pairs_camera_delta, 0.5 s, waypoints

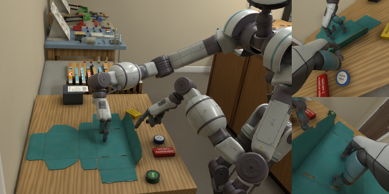R -202 174 1430, -10 90 42, 21 44 -87, 43, tips 21 14 153, 21 101 154, 8 54 90. L 50 150 1436, -5 89 45, 97 -6 23, 0, tips 44 -96 117, 43 -152 142, 8 -50 80. Base. Camera 1610, 9 -90 -43

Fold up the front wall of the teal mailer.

R: position x=-2 y=+23 z=+14 rotation rx=+0.5 ry=+0.2 rz=-0.4 grip=-15 thumb thumb_x=+0 thumb_y=+4 thumb_z=+0 index index_x=+1 index_y=-2 index_z=+1 middle middle_x=+0 middle_y=+0 middle_z=-5 | L: position x=-4 y=+2 z=+0 rotation rx=+0.0 ry=+0.1 rz=-0.2 thumb thumb_x=+0 thumb_y=+0 thumb_z=+0 index index_x=-1 index_y=+10 index_z=+5 middle middle_x=+0 middle_y=+1 middle_z=+0 | base forward=+0 left=+0 turn_left=+0.0
